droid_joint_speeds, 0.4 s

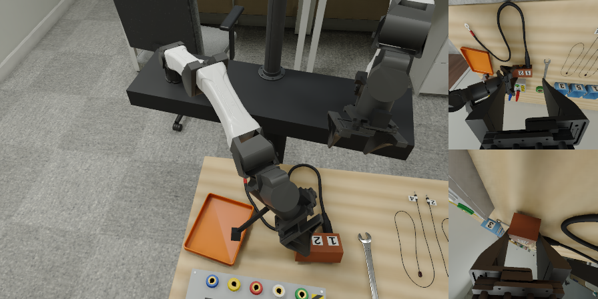R joints 43 72 34 32 60 -58, 508 197 37, 8 76 -64, -90 -22 -37, 53. L joints 8 -10 109 57 89 21, 345 243 204, 41 -8 -91, -19 97 -17, 75. Camera 854 154 754, -60 -23 -77, -31 95 -4

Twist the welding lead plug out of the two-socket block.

[0.00, -0.35, 0.52, 0.01, 0.00, 0.12, 0.43, 0.23, 0.00, 0.05, -0.11, 0.09, 0.16, 0.00]
